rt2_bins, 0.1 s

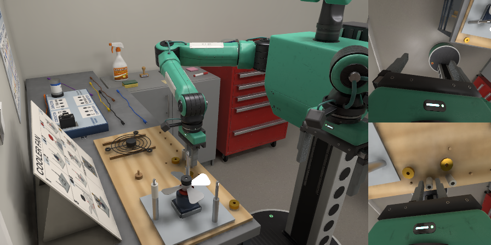R 496 -91 42, 0 0 -100, 0 -100 0, 31. L 436 356 264, 0 0 -100, 0 -100 0, 110. Base. Camera 903 650 605, -41 -80 -44, -89 45 1

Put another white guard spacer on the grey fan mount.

0 128 128 128 128 128 128 255 128 128 128 128 128 128 0 128 128 128
